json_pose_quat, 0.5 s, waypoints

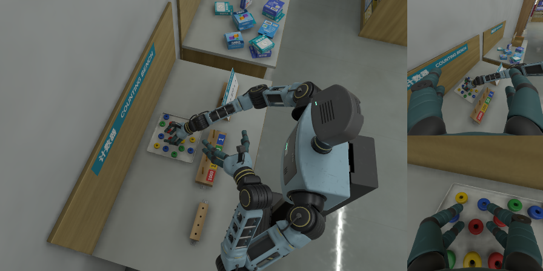R 645 -181 48, 73 16 -67, 21 -98 -1, 40, tips 19 -28 131, 19 28 131, -19 28 131, -19 -28 132. L 359 58 574, 47 -82 -33, -88 -48 -7, 112, tips 19 66 131, 19 -66 131, -19 -66 131, -19 66 131. Base. Camera 372 475 1399, 6 -46 -89, -98 -19 3
{"right": {"position": [0.645, -0.181, 0.048], "rotation": [0.045, -0.908, -0.094, -0.405], "gripper": 0.040, "thumb": [0.019, -0.028, 0.131], "index": [0.019, 0.028, 0.131], "middle": [-0.019, 0.028, 0.131], "ring": [-0.019, -0.028, 0.132]}, "left": {"position": [0.359, 0.058, 0.574], "rotation": [0.271, 0.692, -0.433, 0.510], "gripper": 0.112, "thumb": [0.019, 0.066, 0.131], "index": [0.019, -0.066, 0.131], "middle": [-0.019, -0.066, 0.131], "ring": [-0.019, 0.066, 0.131]}, "base": [0.000, 0.000, 0.000]}

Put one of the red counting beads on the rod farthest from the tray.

{"right": {"position": [0.645, -0.181, 0.031], "rotation": [0.044, -0.908, -0.094, -0.405], "gripper": 0.039, "middle": [-0.019, 0.029, 0.131], "ring": [-0.019, -0.028, 0.131]}, "left": {"rotation": [0.272, 0.692, -0.433, 0.510]}}
